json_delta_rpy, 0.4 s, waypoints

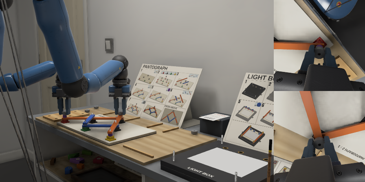R 492 -63 905, 0 0 -100, -64 77 0, 24. L 306 118 905, 0 0 -100, -61 79 0, 24. Base. Camera -429 -1256 1248, 64 75 -16, 76 -65 -1

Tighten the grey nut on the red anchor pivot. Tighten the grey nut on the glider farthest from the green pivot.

{"right": {"position": {"x": -0.5, "y": -0.5, "z": 0.2}, "rotation": {"roll": 0.0, "pitch": 0.0, "yaw": -0.8}, "grip": 0.39}, "left": {"position": {"x": -0.8, "y": -0.6, "z": -0.2}, "rotation": {"roll": 0.0, "pitch": 0.0, "yaw": -0.4}, "grip": 0.40}, "base": {"forward": 0.1, "left": 0.0, "turn_left": 0.0}}
